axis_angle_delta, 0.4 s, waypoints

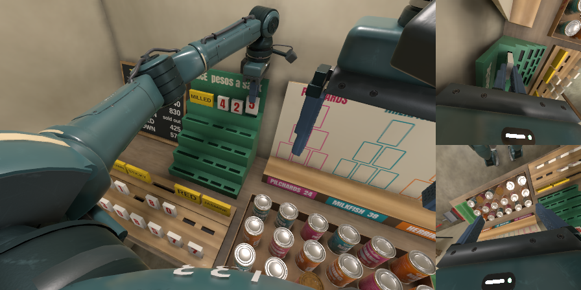R 288 3 471, 0 0 -100, 0 100 0, 110. L 630 273 303, 4 1 -100, -99 -16 -4, 11. Base. Head 34 43. Camera 98 47 623, 60 41 -68, 56 -83 0

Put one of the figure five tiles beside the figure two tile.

right position: 0.0 0.0 0.0
left position: 0.1 0.1 -0.4; rotation: 0.30 -0.94 0.14 0.3; gripper: 0.7
base: 0.0 0.0 0.0
head: -0.1 -0.1
